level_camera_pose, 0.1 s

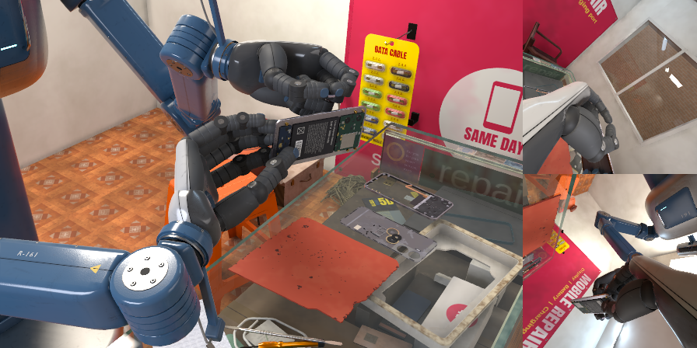R 27 375 661, 81 -26 53, -54 0 84, 1, tips 21 54 177, 30 76 177, 6 76 178, -18 76 174, -39 75 155. L 101 305 700, 41 6 -91, -90 -12 -41, 0, tips 25 -54 155, 26 -79 158, 9 -64 92, -14 -60 81, -31 -59 74. Camera 603, 0 53 85, 100 -1 0
R507594415581474553446500584001t500500500i500500500m500500500r500500500l500500500 L525576425541506409410488459000t500500500i500500500m500500500r500500500l500500500

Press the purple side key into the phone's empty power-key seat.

R507594415581474552446500584000t498525490i499482493m500493496r500497499l500501500 L525579426543502410411485457000t501496498i501504498l501500501
